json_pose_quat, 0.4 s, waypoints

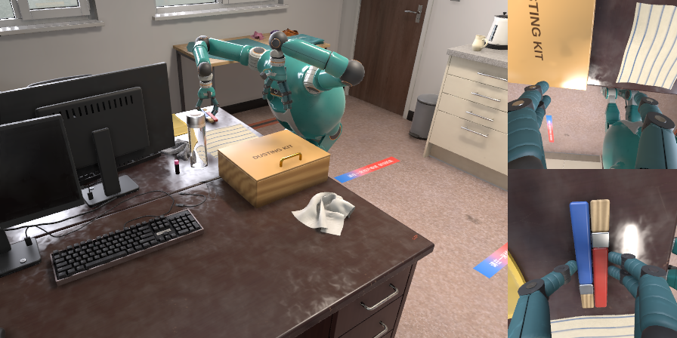R 430 -220 27, 0 0 -100, -99 11 0, 42, tips 0 -30 145, 12 29 146, -12 29 146. L 386 306 254, 0 0 -100, 6 -100 0, 125, tips 0 72 146, 12 -71 147, -12 -71 147. Base. Camera 1302 1485 810, -49 -71 -51, -83 56 1
{"right": {"position": [0.430, -0.220, 0.027], "rotation": [0.001, -0.667, 0.745, 0.002], "gripper": 0.042, "thumb": [0.000, -0.030, 0.145], "index": [0.012, 0.029, 0.146], "middle": [-0.012, 0.029, 0.146]}, "left": {"position": [0.386, 0.306, 0.254], "rotation": [0.000, 1.000, 0.028, 0.000], "gripper": 0.125, "thumb": [0.000, 0.072, 0.146], "index": [0.012, -0.071, 0.147], "middle": [-0.012, -0.071, 0.147]}, "base": [0.000, 0.000, 0.000]}

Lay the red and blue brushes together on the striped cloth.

{"right": {"position": [0.430, -0.201, 0.042], "gripper": 0.027, "thumb": [0.000, -0.017, 0.142], "index": [0.012, 0.019, 0.144], "middle": [-0.012, 0.019, 0.144]}, "left": {"position": [0.383, 0.296, 0.239], "rotation": [0.000, 0.993, 0.118, 0.000], "gripper": 0.110, "thumb": [0.000, 0.067, 0.146], "index": [0.012, -0.065, 0.147], "middle": [-0.012, -0.065, 0.147]}}
